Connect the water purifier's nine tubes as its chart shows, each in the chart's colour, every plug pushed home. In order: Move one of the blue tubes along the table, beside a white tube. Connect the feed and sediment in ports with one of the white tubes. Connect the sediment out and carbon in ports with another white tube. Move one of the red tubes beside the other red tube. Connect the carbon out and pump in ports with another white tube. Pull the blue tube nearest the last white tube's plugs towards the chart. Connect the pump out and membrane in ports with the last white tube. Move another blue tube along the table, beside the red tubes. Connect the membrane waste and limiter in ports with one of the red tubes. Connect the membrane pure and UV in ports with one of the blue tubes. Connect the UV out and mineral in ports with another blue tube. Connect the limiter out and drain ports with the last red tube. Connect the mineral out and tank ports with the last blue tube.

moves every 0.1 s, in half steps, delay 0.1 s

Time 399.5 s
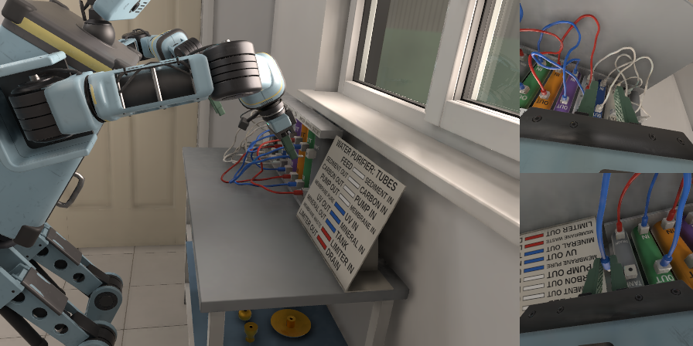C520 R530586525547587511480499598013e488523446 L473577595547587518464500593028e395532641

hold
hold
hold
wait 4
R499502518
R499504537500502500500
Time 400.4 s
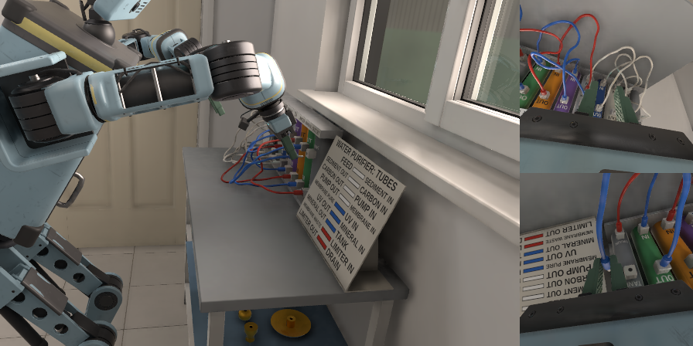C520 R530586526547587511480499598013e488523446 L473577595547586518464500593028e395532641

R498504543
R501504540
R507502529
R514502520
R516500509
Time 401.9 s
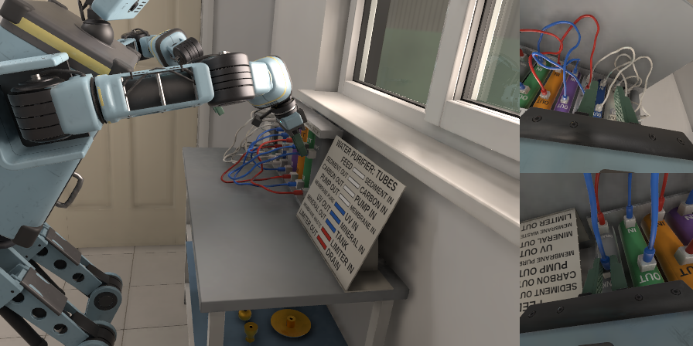C520 R538588538545589510481499598013e486530462 L473576595547586518464500593028e395532641

R500498498
R498498498
hold
hold
R500498500500500500515
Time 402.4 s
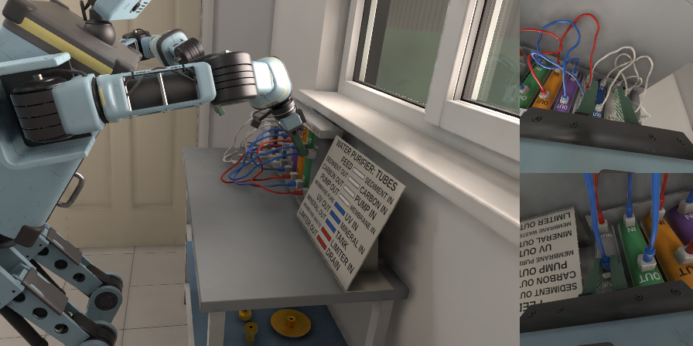C520 R538588538547588510481499598013e487529460 L474577595547586518464500593028e395532641

hold
hold
hold
R498498498 L502500500
R496494499 L506496497500502500500
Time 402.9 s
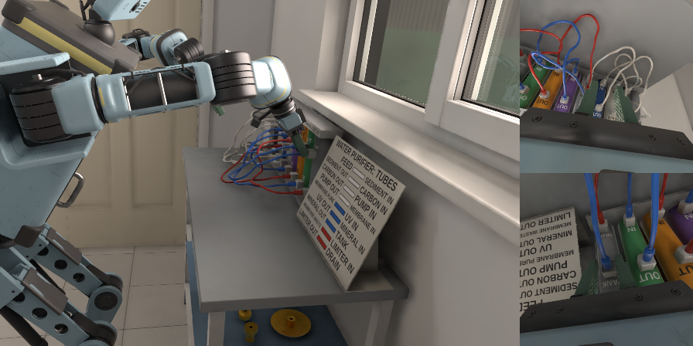C520 R537587538547588511481498598028e486529460 L473577595547586518464500593028e395532641

R489486496 L513490494500504500500
R473478487500506500500 L525484489500506500500
R455470476500512498500 L536478485500508500500
R438466460500518498500 L545470482498510500500
R423464447500522498500e493446461 L551466479500512500500
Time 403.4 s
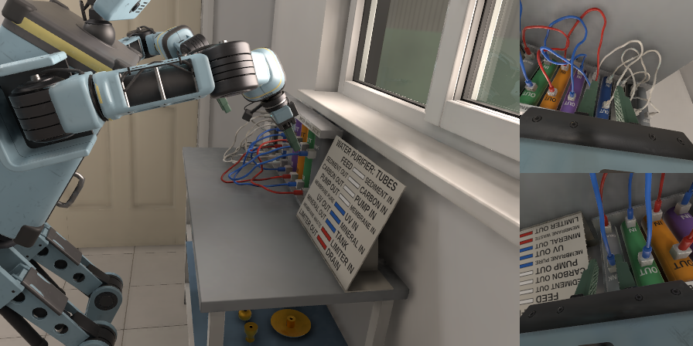C520 R530582534549587508487499599028e486524457 L480573592547587516469500595028e400529640

R422454441498516500500 L555466478500512500500
R430444442498504500500 L555464478500512500500
R448440450498492500500 L549468481500510500500
R464438460498482500500 L540474483500508500500e529476482
R479450473498482502500 L528482489500506500500
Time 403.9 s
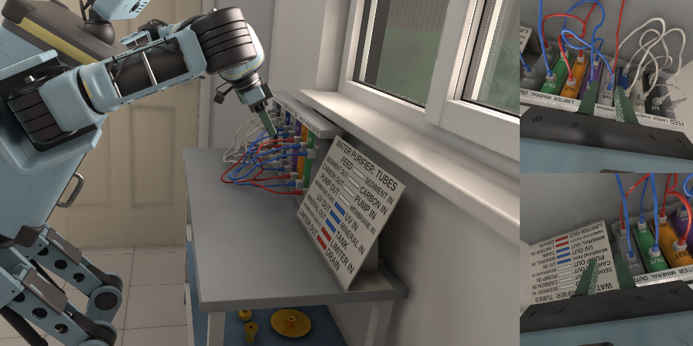C520 R512568520550586505490500600028e484510443 L494564587548587511479500598028e411523635

R489466484500486502500 L517488493
R495486495500492502500 L509494496500502498500
hold
L500500502
R500500500
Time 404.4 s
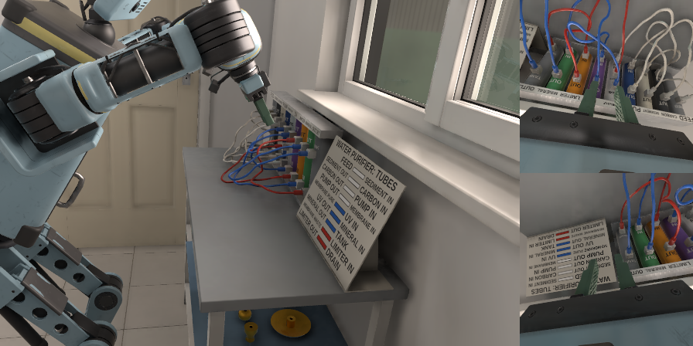C520 R510561517549587510481500598028e483507435 L497562585549587509481500598028e415520633

hold
hold
hold
hold
hold
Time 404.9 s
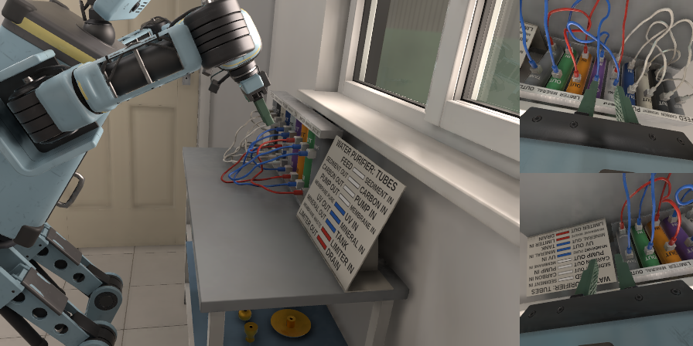C520 R510561517549587510481500598028e483507435 L497562585549587509481500598028e414520633

hold
hold
hold
hold
hold
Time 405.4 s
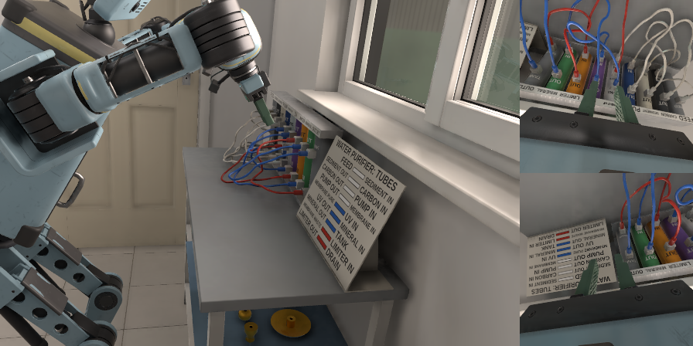C520 R510561517549587510482500598028e483507435 L497562585549587509481500598028e414520633

done
